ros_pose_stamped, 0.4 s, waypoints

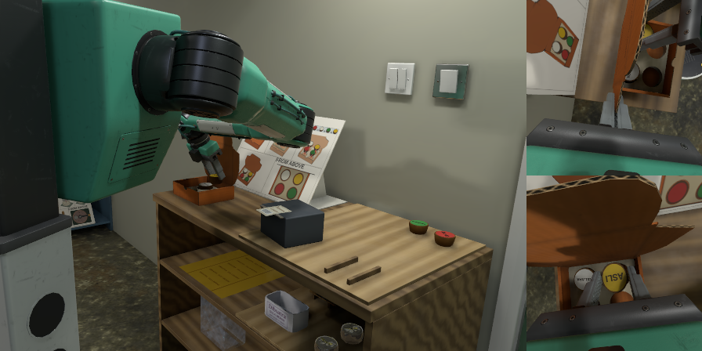R 655 35 879, 43 -22 -87, -46 -89 0, 42. L 751 135 906, -21 -35 -91, -87 49 1, 2. Base. Camera -553 -598 1216, 90 35 -24, 37 -93 3
right_pose: {position: {x: 0.6553, y: 0.0354, z: 0.8794}, orientation: {x: 0.941, y: -0.226, z: 0.243, w: 0.059}}
right_gripper: {position: 0.0424}
left_pose: {position: {x: 0.7508, y: 0.1352, z: 0.9062}, orientation: {x: 0.493, y: -0.845, z: 0.102, w: 0.182}}
left_gripper: {position: 0.0017}
base: {forward: 0.0000, left: 0.0000, turn_left: 0.000}

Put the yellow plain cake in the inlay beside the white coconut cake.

right_pose: {position: {x: 0.6551, y: 0.0330, z: 0.8795}, orientation: {x: 0.941, y: -0.227, z: 0.243, w: 0.059}}
right_gripper: {position: 0.0414}
left_pose: {position: {x: 0.7507, y: 0.1352, z: 0.9060}, orientation: {x: 0.493, y: -0.845, z: 0.102, w: 0.183}}
left_gripper: {position: 0.0049}
